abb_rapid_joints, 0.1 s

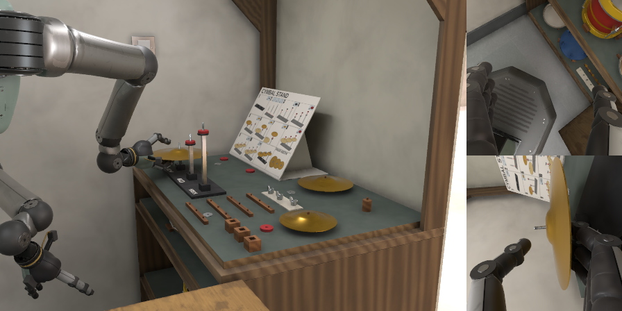R joints 85 -5 -138 81 -37 -85 -6, 690 14 909, 100 -1 -6, -6 -2 -100, 35, tips 0 -27 145, 23 26 147, 0 26 147, -23 26 147. L joints 16 -4 -96 82 -68 -106 -85, 208 -80 650, 53 15 -83, 37 -93 6, 126, tips 0 76 145, 23 -74 147, 0 -74 147, -23 -74 147. Torso joints 742. Base. Camera -355 -1064 1254, 77 59 -24, 60 -80 -1
T_ROB_R: MoveAbsJ [85.2,-5.5,-137.6,80.8,-37.4,-85.0,-6.2], vmax, fine, tool0;
T_ROB_R: g_MoveTo 35.0;
T_ROB_R: Set_thumb [0.0,-27.0,144.8];
T_ROB_R: Set_index [23.0,26.4,146.9];
T_ROB_R: Set_middle [0.0,25.7,146.6];
T_ROB_R: Set_ring [-23.0,25.9,146.8];
T_ROB_L: MoveAbsJ [16.2,-3.7,-95.7,81.9,-67.8,-106.4,-84.6], vmax, fine, tool0;
T_ROB_L: g_MoveTo 126.1;
T_ROB_L: Set_thumb [0.0,75.7,144.9];
T_ROB_L: Set_index [23.0,-74.0,146.6];
T_ROB_L: Set_middle [0.0,-74.0,146.6];
T_ROB_L: Set_ring [-23.0,-74.0,146.6];
Set_torso [742.3];
Set_base [0.0,0.0,0.0];

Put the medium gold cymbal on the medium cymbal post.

T_ROB_R: MoveAbsJ [82.9,-2.2,-133.0,86.9,-40.2,-92.1,-7.8], vmax, fine, tool0;
T_ROB_R: g_MoveTo 34.6;
T_ROB_R: Set_thumb [0.0,-26.4,144.3];
T_ROB_R: Set_index [23.0,25.4,146.8];
T_ROB_R: Set_middle [0.0,26.1,146.6];
T_ROB_R: Set_ring [-23.0,26.4,146.8];
